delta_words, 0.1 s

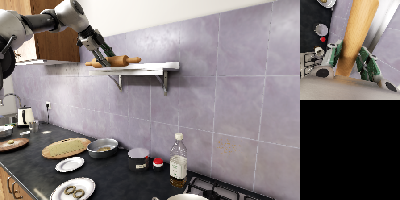R -214 -81 816, 39 68 63, 35 -74 58, 51. Camera 1426, 0 16 99, 100 1 0

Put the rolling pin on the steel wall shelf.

R right 25 up 27 away 33 tipaway 2 tipright 1 close 10
